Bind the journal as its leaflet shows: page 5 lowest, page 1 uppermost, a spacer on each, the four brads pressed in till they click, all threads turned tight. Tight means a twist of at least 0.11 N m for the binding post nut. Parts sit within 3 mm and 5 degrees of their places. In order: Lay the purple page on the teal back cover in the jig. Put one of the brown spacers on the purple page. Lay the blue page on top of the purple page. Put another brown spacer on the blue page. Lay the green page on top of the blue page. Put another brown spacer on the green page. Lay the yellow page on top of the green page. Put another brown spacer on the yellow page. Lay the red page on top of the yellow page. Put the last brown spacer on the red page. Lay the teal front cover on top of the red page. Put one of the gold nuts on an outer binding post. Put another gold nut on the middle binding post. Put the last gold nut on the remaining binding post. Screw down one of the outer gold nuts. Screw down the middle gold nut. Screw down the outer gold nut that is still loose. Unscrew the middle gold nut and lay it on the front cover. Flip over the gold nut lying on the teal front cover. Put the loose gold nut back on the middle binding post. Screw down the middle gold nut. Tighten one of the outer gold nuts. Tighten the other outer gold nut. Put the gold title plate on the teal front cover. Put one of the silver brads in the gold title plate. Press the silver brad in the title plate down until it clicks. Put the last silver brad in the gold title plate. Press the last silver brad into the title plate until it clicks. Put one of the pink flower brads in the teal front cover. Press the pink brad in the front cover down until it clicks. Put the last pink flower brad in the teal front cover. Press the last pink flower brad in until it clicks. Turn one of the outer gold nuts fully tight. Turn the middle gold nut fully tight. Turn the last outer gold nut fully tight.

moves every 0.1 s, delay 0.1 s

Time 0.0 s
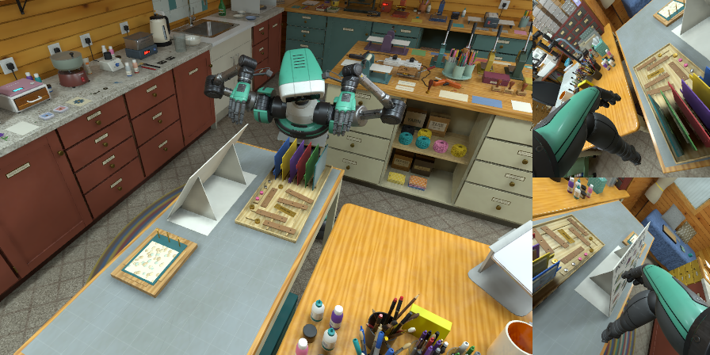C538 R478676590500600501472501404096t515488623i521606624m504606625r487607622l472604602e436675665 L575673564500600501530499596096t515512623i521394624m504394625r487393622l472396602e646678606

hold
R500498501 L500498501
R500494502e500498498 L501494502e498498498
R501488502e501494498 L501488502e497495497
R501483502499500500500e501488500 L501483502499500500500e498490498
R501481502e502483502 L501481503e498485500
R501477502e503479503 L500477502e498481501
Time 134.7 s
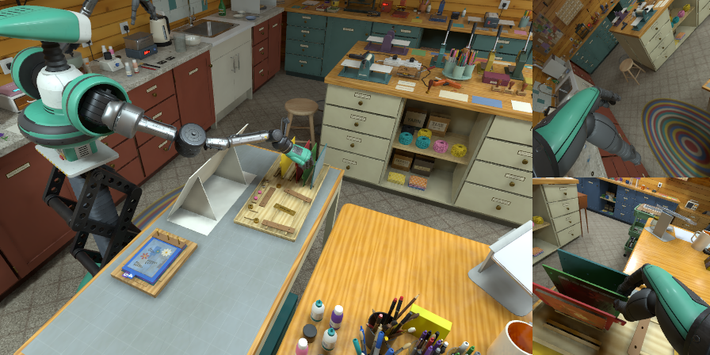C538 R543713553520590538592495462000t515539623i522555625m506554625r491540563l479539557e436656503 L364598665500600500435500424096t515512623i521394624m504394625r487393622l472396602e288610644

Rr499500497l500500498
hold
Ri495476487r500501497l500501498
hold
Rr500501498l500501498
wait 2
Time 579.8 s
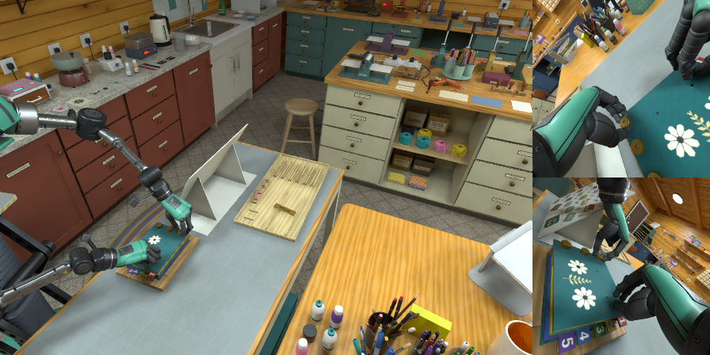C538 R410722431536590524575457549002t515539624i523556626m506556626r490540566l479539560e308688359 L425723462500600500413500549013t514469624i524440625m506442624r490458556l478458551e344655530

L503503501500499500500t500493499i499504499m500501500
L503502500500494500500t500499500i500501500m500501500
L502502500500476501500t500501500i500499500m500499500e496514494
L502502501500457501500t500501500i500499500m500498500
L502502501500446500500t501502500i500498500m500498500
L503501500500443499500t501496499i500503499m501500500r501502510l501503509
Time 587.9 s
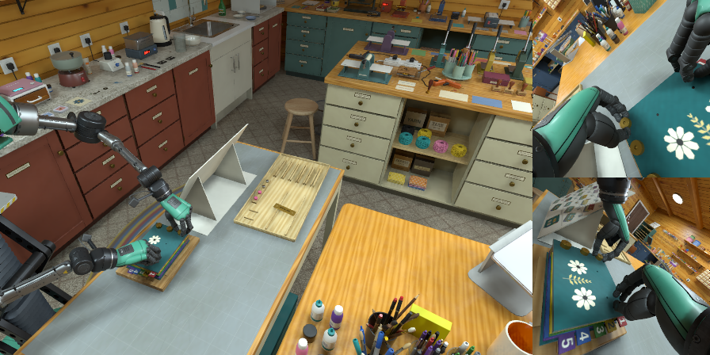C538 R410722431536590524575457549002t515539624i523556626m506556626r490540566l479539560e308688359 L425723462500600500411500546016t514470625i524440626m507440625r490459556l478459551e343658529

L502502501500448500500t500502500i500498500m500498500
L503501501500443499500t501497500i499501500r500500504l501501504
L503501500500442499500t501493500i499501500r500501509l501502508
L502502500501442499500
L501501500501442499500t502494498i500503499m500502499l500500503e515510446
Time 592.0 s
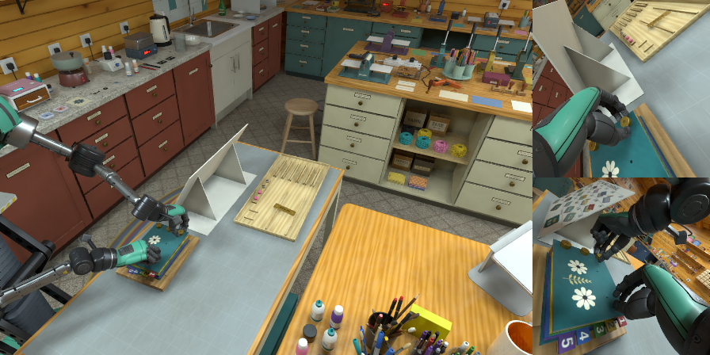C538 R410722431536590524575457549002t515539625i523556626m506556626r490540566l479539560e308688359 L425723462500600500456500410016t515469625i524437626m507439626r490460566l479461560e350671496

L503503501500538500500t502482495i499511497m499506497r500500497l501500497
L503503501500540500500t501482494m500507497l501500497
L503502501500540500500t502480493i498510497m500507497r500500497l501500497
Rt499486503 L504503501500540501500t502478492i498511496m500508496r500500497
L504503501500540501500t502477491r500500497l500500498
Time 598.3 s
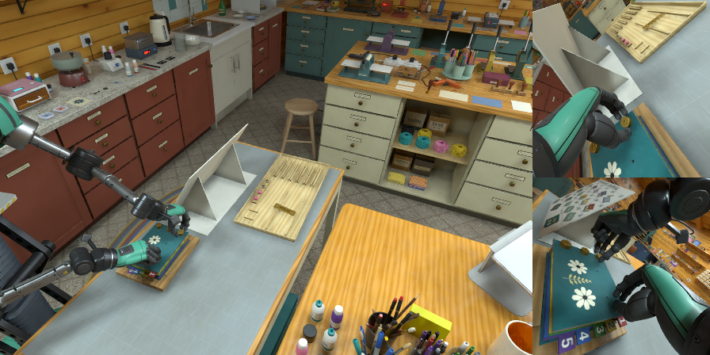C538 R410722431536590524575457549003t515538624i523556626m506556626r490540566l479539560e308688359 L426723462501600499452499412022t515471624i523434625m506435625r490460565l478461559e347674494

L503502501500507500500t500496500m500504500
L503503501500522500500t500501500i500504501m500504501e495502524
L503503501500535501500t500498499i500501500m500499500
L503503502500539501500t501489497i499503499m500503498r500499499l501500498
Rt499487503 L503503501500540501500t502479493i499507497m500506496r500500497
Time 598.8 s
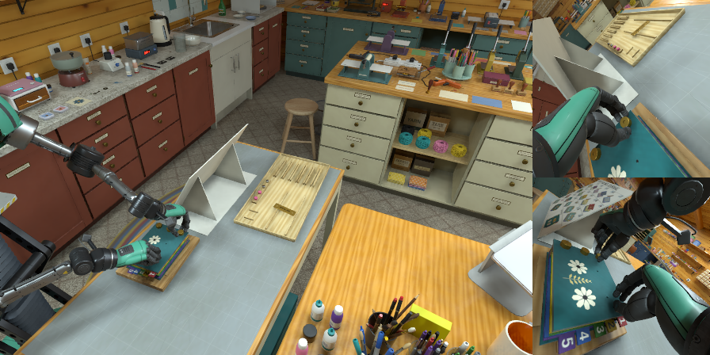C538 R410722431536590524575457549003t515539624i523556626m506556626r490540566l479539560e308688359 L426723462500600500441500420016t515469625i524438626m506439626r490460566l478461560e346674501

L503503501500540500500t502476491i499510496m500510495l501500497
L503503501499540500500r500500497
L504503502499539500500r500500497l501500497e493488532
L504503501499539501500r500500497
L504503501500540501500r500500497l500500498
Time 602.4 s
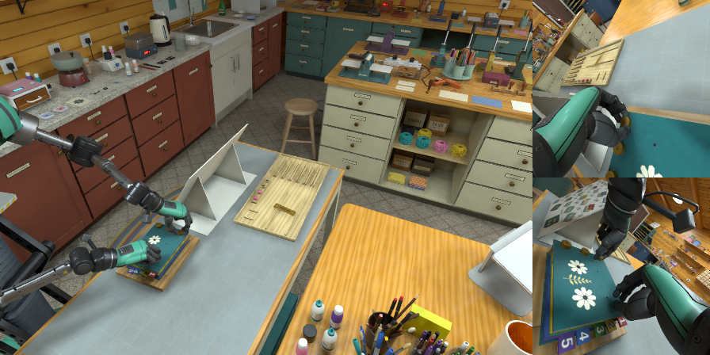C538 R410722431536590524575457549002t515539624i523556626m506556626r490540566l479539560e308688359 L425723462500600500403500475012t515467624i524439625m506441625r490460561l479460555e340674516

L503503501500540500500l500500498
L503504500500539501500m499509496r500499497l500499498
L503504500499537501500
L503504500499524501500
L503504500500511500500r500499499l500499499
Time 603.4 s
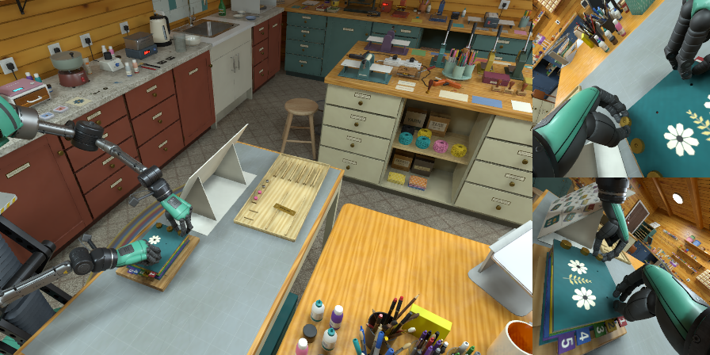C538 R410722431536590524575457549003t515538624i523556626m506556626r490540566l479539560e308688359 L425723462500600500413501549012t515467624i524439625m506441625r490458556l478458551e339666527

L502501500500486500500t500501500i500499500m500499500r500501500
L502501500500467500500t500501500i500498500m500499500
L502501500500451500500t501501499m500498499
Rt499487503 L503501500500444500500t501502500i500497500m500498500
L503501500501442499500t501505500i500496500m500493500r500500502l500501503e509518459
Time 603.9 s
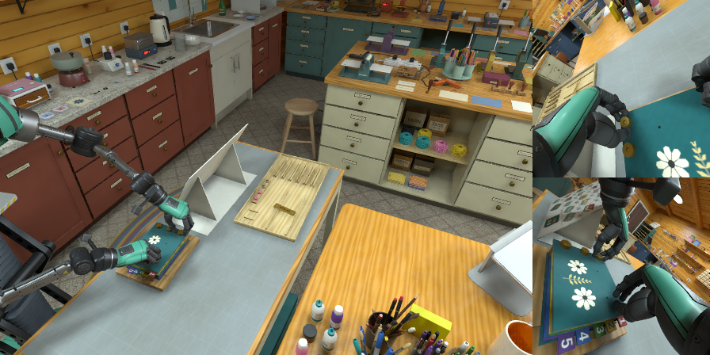C538 R410722431536590524575457549003t515538624i523556626m506556626r490540566l479539560e308688359 L425723462499600499400499504018t515470624i525437625m506438625r490459556l478458551e339670523

L502501501501442499500t500504500i499497500r500501506
L502501501501441499500i499498500m500496500r500501505l501502506
L501501501501441500500l500501503
L501501500501451500500t499494500i500505500m500505500r500500505l501501505
L501503500502470500500t499495500i500505500
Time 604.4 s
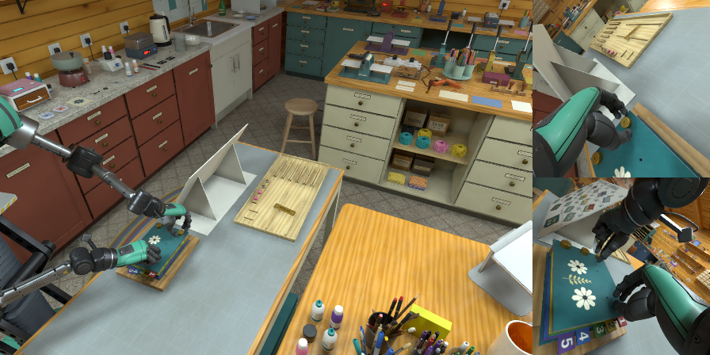C538 R410722431536590524575457549003t515538624i523556626m506556626r490540566l479539560e308688359 L426723462500600499441499419026t515474624i524433625m506432625r490460562l478460556e344676501

L501505501501487500500t500495500i500505500m500505500
Rt498487503 L502504501t500496500i499500500m500505500
L502503501500506501500t500496500m500505500e499499505
L503503501501521501500t500501500m500505500
L503503502500533501500t501494498i500506498m500503498
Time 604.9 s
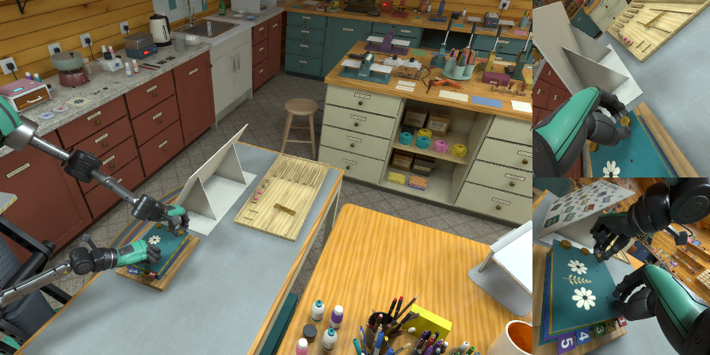C538 R410722431536590524575457549003t515539624i523556626m506556626r490540566l479539560e308688359 L425723462500600500451500413016t515468625i523436626m506440626r490460566l479461560e347675493

L503503502500539500500t501486495i500509498m500505497r500500497l500500497
L503503501499539500500t501482494m500505497
L504503501499539500500i499508498r500500497e491495537
L504503501500539501500t501481494i498510497m500506497r500500497l501499498
L504503501500540501500t501479492i498511496l501499498
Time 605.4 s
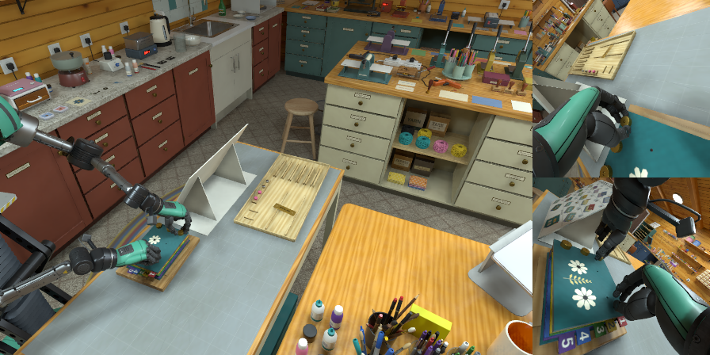C538 R410722431536590524575457549002t515539624i523556626m506556626r490540566l479539560e308688359 L425723462500600500411500455013t516467624i524438625m506442624r490460563l479461557e341675511

L504503500499540501500t501478492m500507497r500500497l501499498
L504503500499540501500r500500497l500500498
L504503500499540500500l500500498
L503504500500540501500t501481493i498510497m500505498r500499497l500500498
L503504500500533501500l500499498
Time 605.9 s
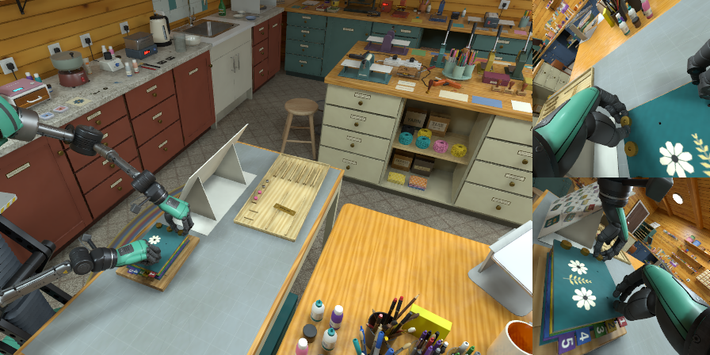C538 R410722431536590524575457549003t515539624i523556626m506556626r490540566l479539560e308688359 L425723462500600500404500528012t516467624i524438625m506443624r490460559l479460553e338669524

L503504499500518501500t501479492i498511496
L502504499499506500500m500506497r499499499l500499499
Lt501478492m500505497l500499499
Lr500499499
Lt501483494i498509497m500504498
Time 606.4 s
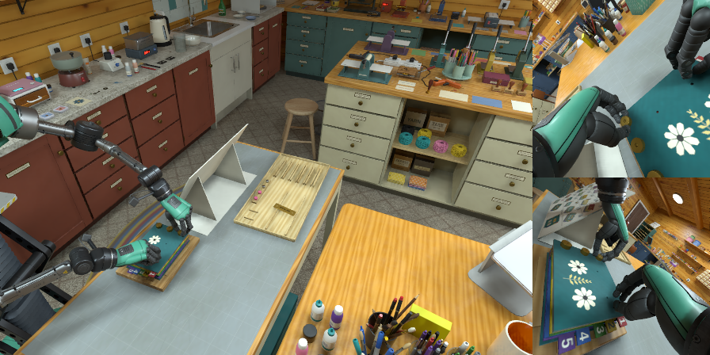C538 R410722431536590524575457549003t515539624i523556626m506556626r490540566l479539560e308688359 L425723462501600500413501549011t516466624i524438625m506442624r490458556l478458551e339666527

L503502499500499501500t500493498i499504499m500502499
L503501499500495501500t500501500i500499500m500499500r500500501l500500501
L502501499500479501500t500501500i500499500
Rt499486502 L502501500500460500500t500501500i500498500m500498500e499512488
L502501500500447500500t500501500i500498500m500498500
L503501500501442499500t501504500i500495500m500495500r500501501l500501500
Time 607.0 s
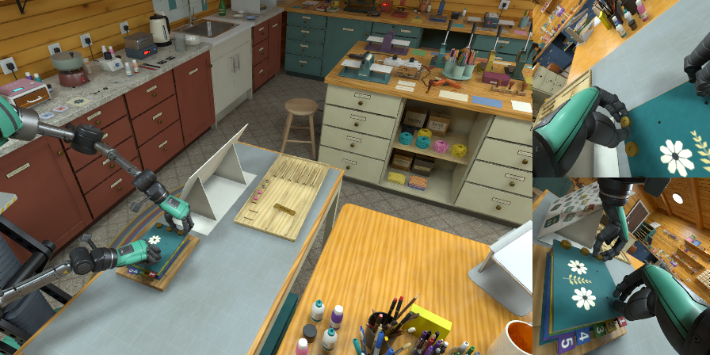C538 R410722431536590524575457549003t515539624i523556626m506556626r490540566l479539560e308688359 L425723462499600499401500517017t515470624i524436625m505440625r490458557l478458552e339668525

L502501500501441499500t500505500i500497500m500493500r500502503l500501501
L502501500501441499500t500503500r500501506l501502503
L502501501501441499500m501497501e516506443
Rt499487503 L501501501501442500500t500497500i499502500m501500501r500500506l501502506
L501501501502457500500t500494500i499505500m501504500
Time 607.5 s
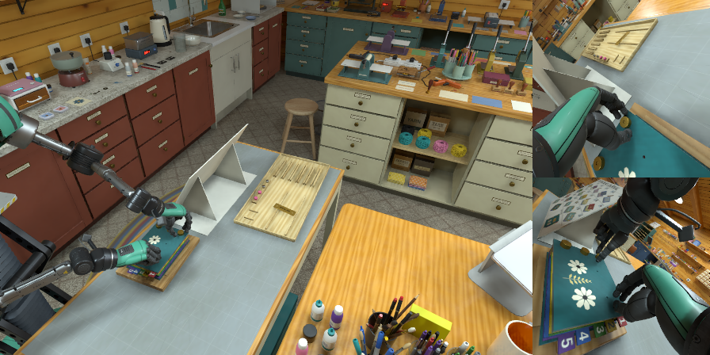C538 R410722431536590524575457549003t515538624i523556626m506556626r490540566l479539560e308688359 L426723462500600499431499427026t515474624i524433625m506432625r490460563l479460555e343676504

L501504500502477500500m500505500
L502504502501491500500t500495500i500505500m500505500
L502503502500498500500t500496500i501500500m500505500
L502503502500511500500t500501500m500505500
L503503501501527500500t500497499i500502499m500501499
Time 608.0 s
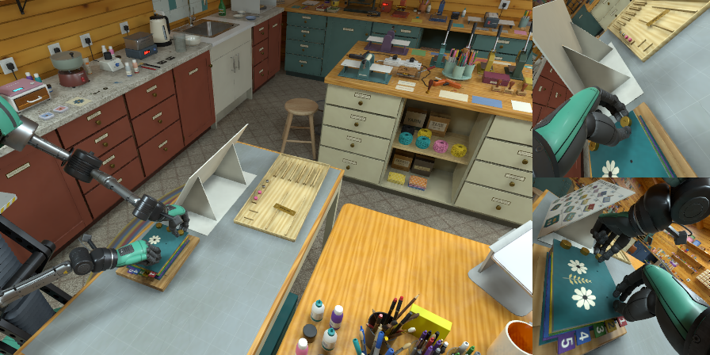C538 R410722431536590524575457549003t515538624i523556626m506556626r490540566l479539560e308687359 L426723462500600499455499410016t515468625i524436626m507439626r490460566l479461559e347674492

L503503501500537500500t501489497i499506499m500504498r500500498l500499499
L503503502500539501500t500483495i498509498m499506497r500500497l501500497e489500540
L503503502500539501500t501478492i498510497m499509496l501500497
L503503502500540500500t499477491i498511496m499509496r500500497l501500497
L503503502499540500500m500508496r500500497
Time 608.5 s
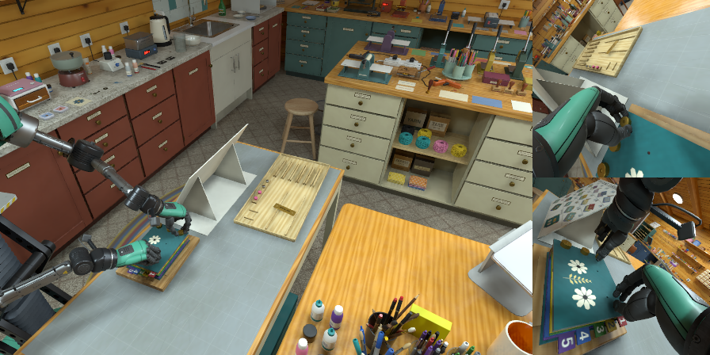C538 R410722431536590524575457549002t515539624i523556626m506556626r490540566l479539560e308688359 L425723462500600501411500454012t519467624i524439625m505441625r490460563l479461556e342675509

L504503502499540501500l500500498
L504503501499540501500t497478492i498512496r500500497l500500498
L504503500500540500500e499484524
Rt499487503 L504503500500540500500t497478492r500499497l500499498
L504504500499539501500
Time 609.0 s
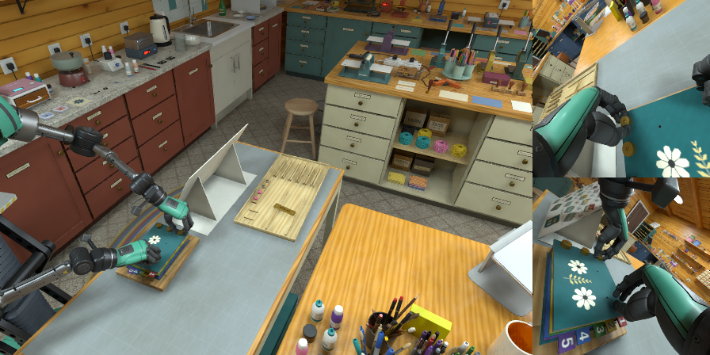C538 R410722431536590524575457549003t515538624i523556626m506556626r490540566l479539560e308688359 L425723462500600501402500520012t517466624i524438625m505442624r491460559l479461553e339669524

L503504500499527501500
L503503500t497478492m501506498r499499499l500499499
Rt499488503 L503503500500503500500
hold
Lt499478491r500499499l500499499
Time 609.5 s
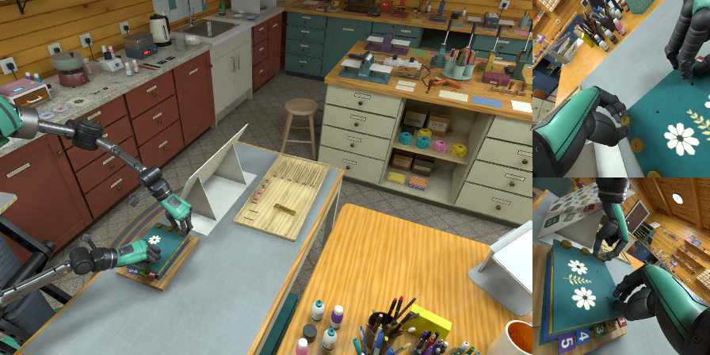C538 R410722431536590524575457549003t515538624i523556626m506556626r490540566l479539560e308688359 L425723462500600500413500549012t515466624i524438625m506442624r490459557l479459551e340665527

Lt499486496i499507498m500504499
L503503499500498501500t500498500i500501500m500501500r500501500l500501500
L503502499500496501500t500501500i500499500m500499500r500501501l500501501
Lt500501500i500498500m500498500
Rt499487502 L502500500t500501500i500498500m500498500
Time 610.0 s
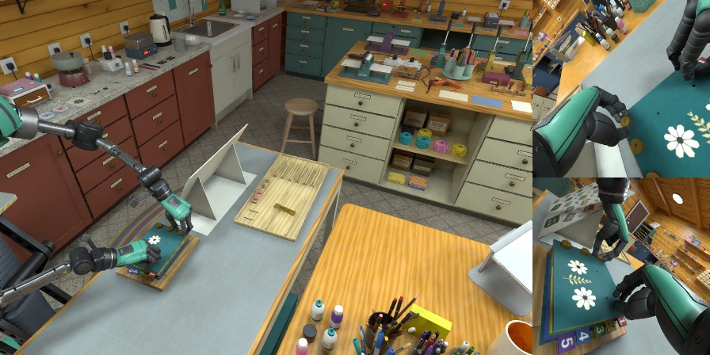C538 R410722431536590524575457549002t515539625i523556626m506556626r490540566l479539560e308688359 L425723462500600500412500547015t515469625i524437626m506441625r490459557l478459551e340665527

L502494500t500502500i500497500m500498500
L499489503500502500500t500506499i500494499m500493499r500500502l501500502
L490491506500506500500i499496500m500492500r500502503l501501504
L481496510500509501500m500494500r500501506l500501503
Rt498487503 L477500512500511501500t500501500l501502503
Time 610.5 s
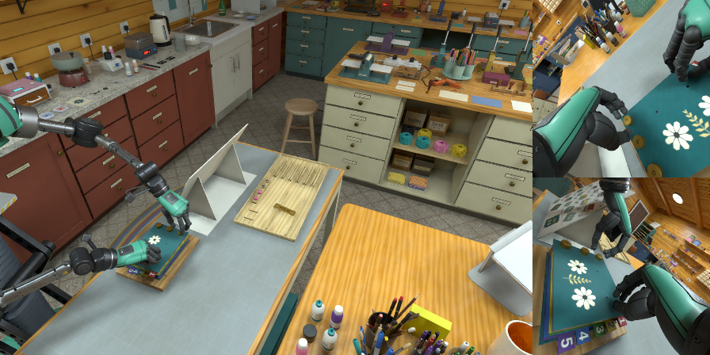C538 R410722431536590524575457549002t516539624i523556626m506556626r490540566l479539560e308688359 L422719463501600500414500551028t515474624i524431625m506432625r490460560l479460554e339664530

L480502511500510501500l501502503
L489503507r500500502
L498503502499502501500r500500502l500500502
hold
Rt498486502 L503503501
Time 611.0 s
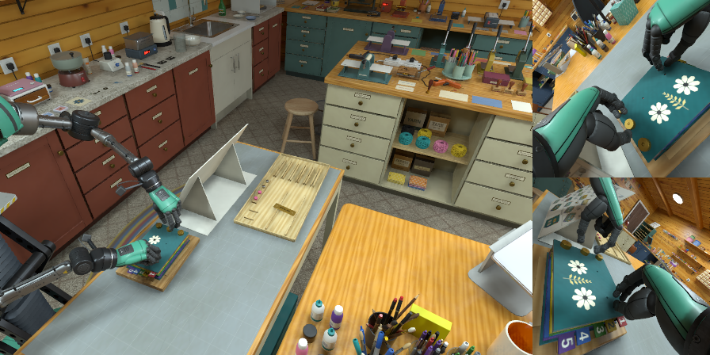C538 R410722431536590524575457549002t515539624i523556626m506556626r490540566l479539560e308688359 L415719466500600500420500560029t515475624i524431626m506431625r490460565l479462558e333660537

Ll500499501
hold
hold
L503503502
hold
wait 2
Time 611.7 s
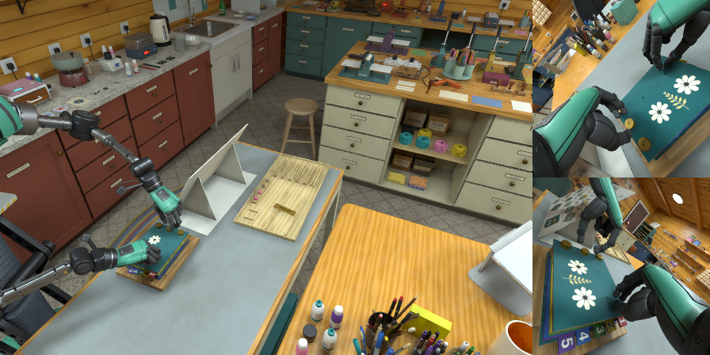C538 R410722431536590524575457549003t515538624i523556626m506556626r490540566l479539560e308688359 L415719466500600499420500560029t515475624i524431626m506431625r490460566l479461559e333660537

L502506501
Rt499487503 L501510500
L501512500
L502511500
L503508501
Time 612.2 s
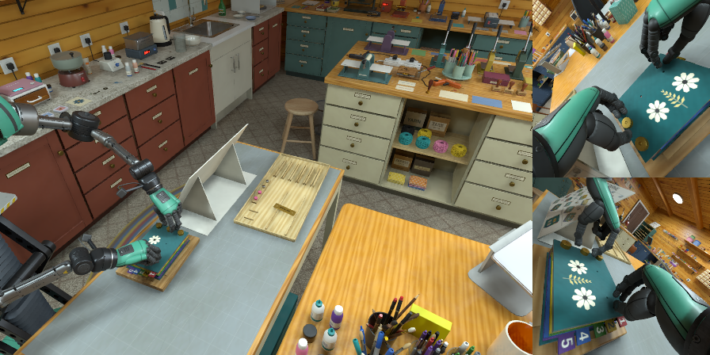C538 R410722431536590524575457549003t515538624i523556626m506556626r490540566l479539560e308688359 L414721466500600500420500560029t515475624i524431626m506431625r490460566l479461559e333661537

hold
hold
L502503501t500498500i500504500m500502500
Lt500496500i500506500m500504500
Lt500496500i500506499
Lt500496500i500506499m500504500
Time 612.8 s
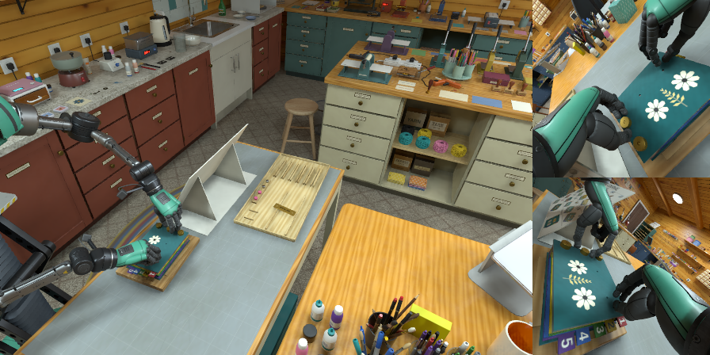C538 R410722431536590524575457549003t515539624i523556626m506556626r490540566l479539560e308688359 L414723466500600499420500560025t515473624i524435626m506433625r490460566l479461559e333662536

Lt500496500i500505500m500504500
Li500499500m500504500
Lt500496500m500504500
Lt500501500m500504500
Lt500497499i500503499m500501499
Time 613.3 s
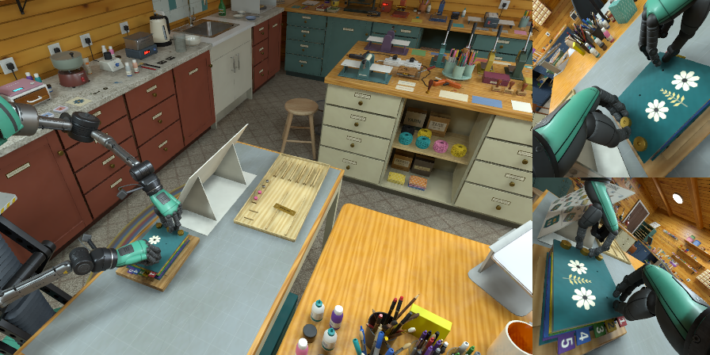C538 R410722431536590524575457549003t515539624i523556626m506556626r490540566l479539560e308688359 L414723466500600499420500560016t515469624i524437625m506438625r490460566l479461559e333662536

Lt500492497i499506499m500503498r500499499l500500499
Rt498487502 Lt501489497i499506499r500500497l501500497
Lt501491498m500504499
Lr500500497l501499497
Lr500500497l501500498
Lm500504498r500500497l500500498
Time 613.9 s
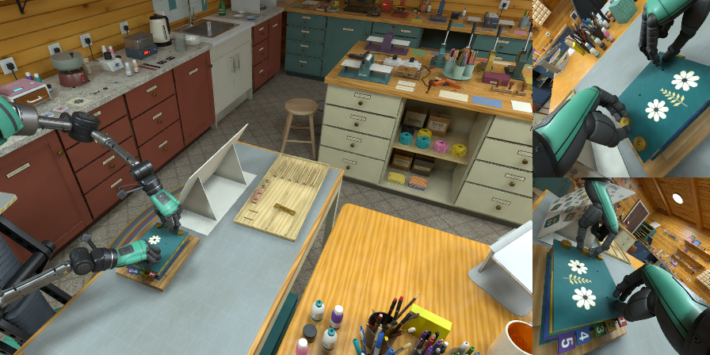C538 R410722431536590524575457549003t515539624i523556626m506556626r490540566l479539560e308688359 L414723466500600499420500560014t515467624i524438625m506439625r490460562l479461556e333662536

Lr500500497l500500498
hold
Lt500492497r500499497l500499498
L503503501500499500500
L503504501500498500500
L503505500500485500500m500503499r499499499l500499499e495511495
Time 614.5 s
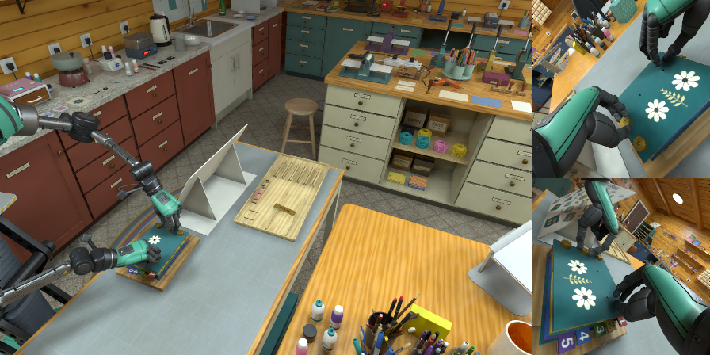C538 R410722431536590524575457549003t515539624i523556626m506556626r490540566l479539560e308688359 L414723466500600499419500559014t515468624i524438625m506440625r491459557l479459552e333662536

Rt499487503 L503505501500465501500e492523487
L503504501500448500500t501490498i499505499r499499499l500499499
L503503501500441499500t502488497i499505498m500504498r500498499
L503502501501440499500t503487497i499506498m500505498
L503502501501440500500t503487496
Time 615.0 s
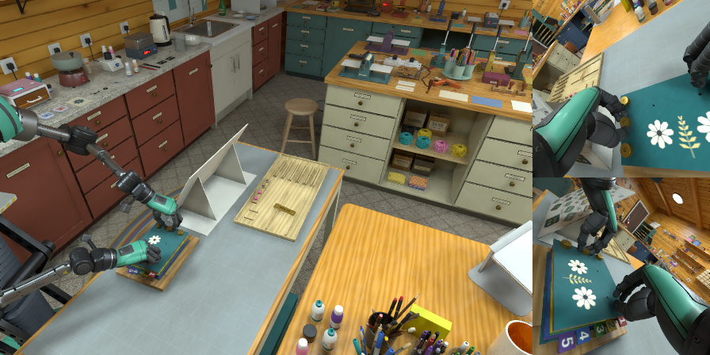C538 R410722431536590524575457549002t515539624i523556626m506556626r490540566l479539560e308688359 L414723466500600499400500493014t514468624i524439625m506440625r490458556l478458551e331672529

L502502501501440500500e516520445
L502502501501440500500
L502502500501440500500
L501502500501441500500
L500502500501454500500
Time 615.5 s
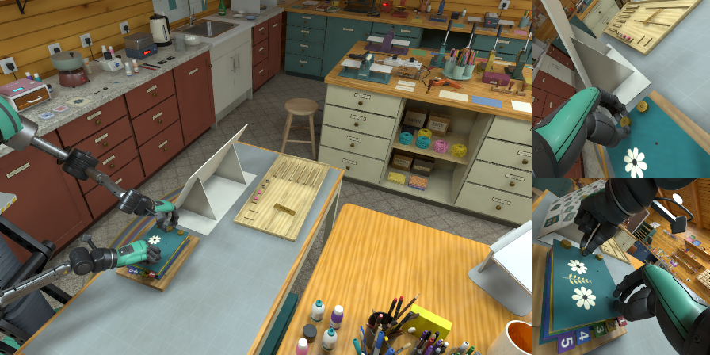C538 R410722431536590524575457549002t515539624i523556626m506556626r490540566l479539560e308688359 L415723466500600499454499411013t515467624i524439625m507440625r490457556l478458551e338681503

L501502500501475501500
Rt498487503 L501503501t501489497
Lt501488497i499508498
hold
Lt501491497i499506498m500503498
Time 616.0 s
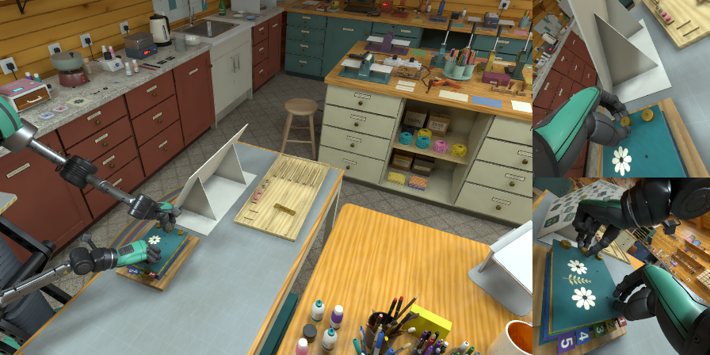C538 R410722431536590524575457549003t515539624i523556626m506556626r490540566l479539560e308688359 L415723466500600500486500401013t516467624i525438626m506440625r490457556l478458551e342680491

L502501501500502500500t500497499i499502499m500501500
L502501501500507500500t500501500i499499500m500499500
L503501501500526500500t500501500i499498500m500498500e492504525
L504502502500545501500t500502500i500498500m500498500
Rt498487503 L503502502500557501500t500502500i500498500m500497500
L503503502499560501500t499500500i500503500m500502501r500503510l501503509e482494558
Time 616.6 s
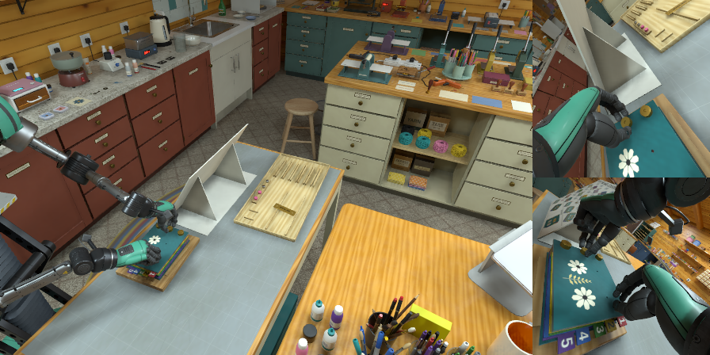C538 R410722431536590524575457549002t515539624i523556626m506556626r490540566l479539560e308688359 L415722466500600500456500410018t516470624i524436625m507438625r490457556l478458551e339681500

L503503501499560501500i500506500m500504501
L503503501499560501500t499500500
Rt498486502 L503503501499560500500i500504500m500506500
L502503501499560500500t500498499i499502499m500501499e494471541
L501503500499559501500t500493499i499504499m500502499r500500499l500500499
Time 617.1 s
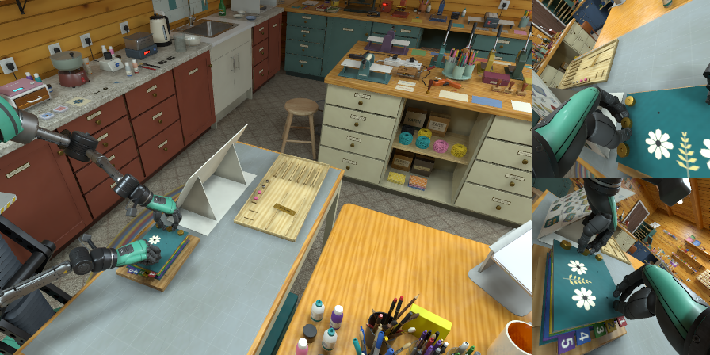C538 R410722431536590524575457549002t515539625i523556626m506556626r490540566l479539560e308688359 L415723467499600500400499490016t515471624i524439626m507442626r490460566l479461560e331674526

L501503499499556501500t501489498i499507498m499503498r500500497l500500497e509467522
L503503500499536500500t501489497i499509497m499506497l501500497
L503504500499511500500r500500497l501499497
L501504500499481500500t501492497i498507497m500504498r500500497l501499497e494513495
L501503500499458500500t501493498i498506498m500502499e491525486
